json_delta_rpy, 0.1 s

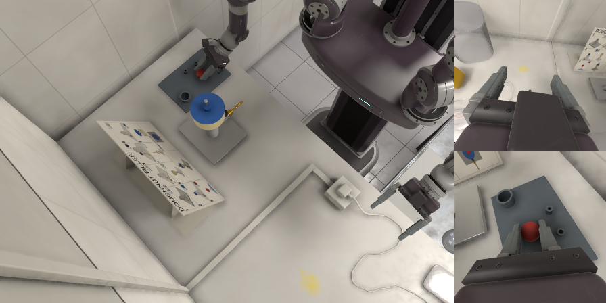R 310 -498 35, 73 -18 -66, -24 -97 0, 36. L 347 334 351, 84 -10 -52, -12 -99 0, 94. Base. Camera 758 218 1506, -19 -26 -95, -73 69 -4

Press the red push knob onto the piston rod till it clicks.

{"right": {"position": {"x": 0.2, "y": -0.1, "z": 10.7}, "rotation": {"roll": 0.0, "pitch": 0.0, "yaw": -0.3}, "grip": 0.28}}
